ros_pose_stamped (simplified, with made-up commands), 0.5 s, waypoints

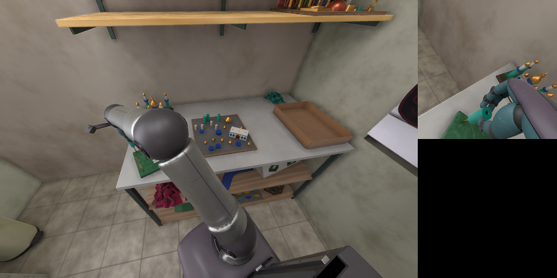R 653 238 964, 0 -1 -100, 99 12 0, 15, tips 15 32 124, 24 62 125, 6 62 125, -11 43 56, -22 42 51. Base. Camera 14 116 1466, 62 -34 -71, -47 -88 0
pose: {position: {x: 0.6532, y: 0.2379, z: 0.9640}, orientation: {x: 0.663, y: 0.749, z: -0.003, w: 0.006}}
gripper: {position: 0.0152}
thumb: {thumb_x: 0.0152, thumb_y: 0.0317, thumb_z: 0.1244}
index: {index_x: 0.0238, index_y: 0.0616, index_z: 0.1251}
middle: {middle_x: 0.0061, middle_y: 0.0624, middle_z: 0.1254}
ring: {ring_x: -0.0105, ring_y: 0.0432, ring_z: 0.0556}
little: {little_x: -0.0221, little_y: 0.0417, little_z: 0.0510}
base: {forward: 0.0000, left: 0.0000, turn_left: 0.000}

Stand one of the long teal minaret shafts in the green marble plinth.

pose: {position: {x: 0.6530, y: 0.2378, z: 0.9108}, orientation: {x: 0.663, y: 0.748, z: -0.003, w: 0.006}}
gripper: {position: 0.0004}
thumb: {thumb_x: 0.0164, thumb_y: 0.0485, thumb_z: 0.1191}
index: {index_x: 0.0229, index_y: 0.0539, index_z: 0.1231}
middle: {middle_x: 0.0056, middle_y: 0.0538, middle_z: 0.1223}
ring: {ring_x: -0.0108, ring_y: 0.0436, ring_z: 0.0554}
little: {little_x: -0.0215, little_y: 0.0410, little_z: 0.0515}
base: {forward: 0.0000, left: 0.0002, turn_left: 0.000}
